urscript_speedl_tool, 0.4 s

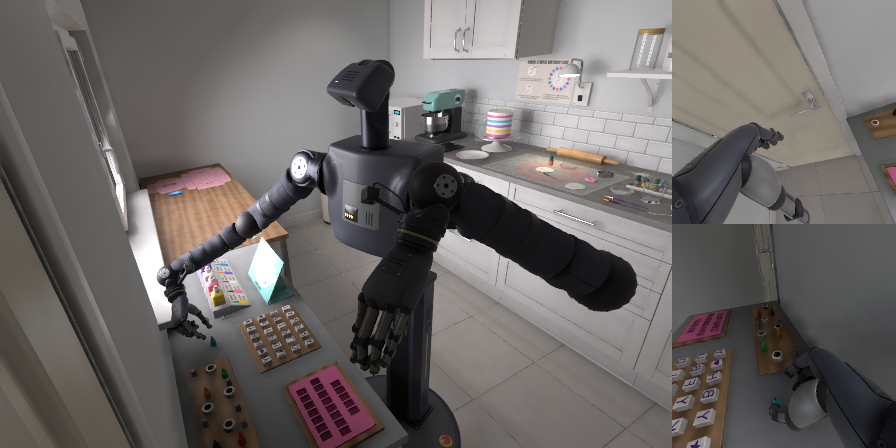R -476 797 929, 64 77 -5, -9 0 -100, 20, tips 15 22 125, 15 71 126, 7 43 74, -10 40 64, -21 39 59. L 43 387 424, 0 100 0, 67 0 74, 96, tips 15 12 123, 21 -106 124, 4 -106 125, -13 -107 122, -28 -104 102. Base. Camera 860, -3 44 90, 100 7 0

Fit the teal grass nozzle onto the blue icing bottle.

speedl(in_tool([0.016, -0.002, 0.007, 0.00, -0.65, -0.01]), a=5) # right
rq_move(203) # right
set_thumb([0.000, 0.000, 0.000]) # right
set_index([0.000, 0.000, 0.000]) # right
set_middle([0.000, 0.000, 0.000]) # right
set_ring([0.000, 0.000, 0.003]) # right
set_little([0.000, 0.000, 0.000]) # right
speedl(in_tool([0.000, 0.000, 0.000, 0.00, 0.00, 0.00]), a=5) # left
rq_move(0) # left
set_thumb([0.000, 0.000, 0.000]) # left
set_index([0.000, 0.000, 0.000]) # left
set_middle([0.000, 0.000, 0.000]) # left
set_ring([0.000, 0.000, 0.000]) # left
set_little([0.000, 0.000, 0.000]) # left
set_base([0.000, 0.000, 0.000])
